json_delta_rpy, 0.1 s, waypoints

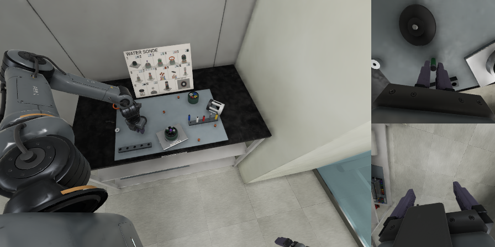R 455 -301 837, 0 0 -100, 0 -100 0, 94. L 225 552 832, 0 0 -100, 58 -81 0, 18. Base. Head 55 59. Camera 199 55 1622, 29 42 -86, 82 -58 0

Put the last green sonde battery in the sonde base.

{"right": {"position": {"x": -0.1, "y": 0.1, "z": 0.9}}, "left": {"position": {"x": 0.1, "y": -0.3, "z": 0.2}, "rotation": {"roll": -0.4, "pitch": 0.3, "yaw": 0.0}, "grip": 0.00}, "head": {"pan": -0.4, "tilt": 0.0}}
